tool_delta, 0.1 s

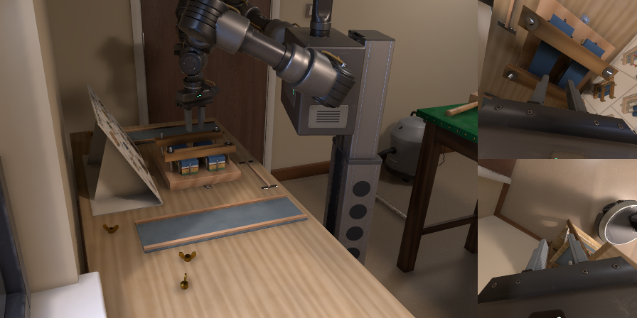R -228 510 2073, 0 100 0, 94 0 -34, 40. L -130 511 1350, 0 100 0, -78 0 -63, 34. Base. Camera 661, 1 42 91, 100 -2 0

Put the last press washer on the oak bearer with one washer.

R497499499500500500500 L501502500 B500500542
